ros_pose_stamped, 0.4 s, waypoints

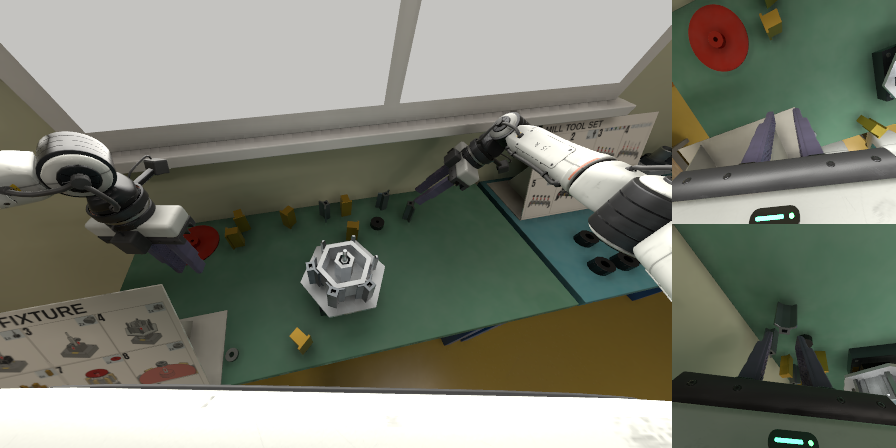R 646 -251 115, 11 48 -87, -97 23 0, 40. L 363 315 175, 0 0 -100, 0 -100 0, 31. Base. Head 1 52. Camera 145 1 603, 62 1 -79, 2 -100 0
right_pose: {position: {x: 0.6458, y: -0.2507, z: 0.1154}, orientation: {x: -0.598, y: 0.759, z: 0.160, w: 0.201}}
right_gripper: {position: 0.0398}
left_pose: {position: {x: 0.3627, y: 0.3150, z: 0.1754}, orientation: {x: 1.000, y: -0.001, z: -0.001, w: 0.001}}
left_gripper: {position: 0.0306}
base: {forward: 0.0000, left: 0.0000, turn_left: 0.000}
head: {pan: 0.016, tilt: 0.907}

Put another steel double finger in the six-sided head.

right_pose: {position: {x: 0.6516, y: -0.2261, z: 0.0753}, orientation: {x: -0.598, y: 0.759, z: 0.160, w: 0.201}}
left_pose: {position: {x: 0.3627, y: 0.3148, z: 0.1754}, orientation: {x: 1.000, y: -0.001, z: 0.000, w: 0.000}}
base: {forward: 0.0000, left: 0.0001, turn_left: 0.000}
